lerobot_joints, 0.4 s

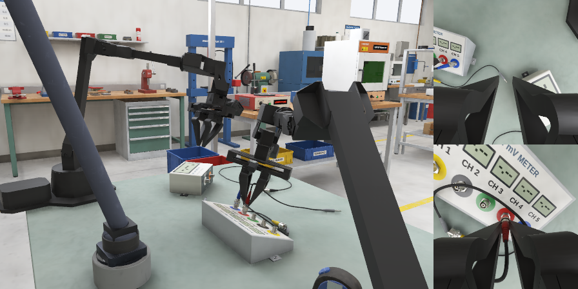R joints 56 47 49 15 88 23, 316 12 64, -25 8 -96, -51 84 21, 9. L joints 38 12 87 14 94 44, 322 201 168, -33 -6 -94, -12 99 -2, 18. Camera -213 -540 373, 60 77 -23, 79 -62 1
{"right_j1.pos": 56.5, "right_j2.pos": 46.7, "right_j3.pos": 49.2, "right_j4.pos": 15.0, "right_j5.pos": 88.4, "right_j6.pos": 23.1, "right_grip.pos": 14, "left_j1.pos": 38.1, "left_j2.pos": 12.0, "left_j3.pos": 87.3, "left_j4.pos": 14.2, "left_j5.pos": 93.7, "left_j6.pos": 44.1, "left_grip.pos": 27}

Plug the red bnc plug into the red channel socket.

{"right_j1.pos": 56.5, "right_j2.pos": 47.3, "right_j3.pos": 48.1, "right_j4.pos": 14.8, "right_j5.pos": 89.5, "right_j6.pos": 33.1, "right_grip.pos": 0, "left_j1.pos": 38.1, "left_j2.pos": 12.0, "left_j3.pos": 87.3, "left_j4.pos": 14.2, "left_j5.pos": 93.7, "left_j6.pos": 44.1, "left_grip.pos": 27}
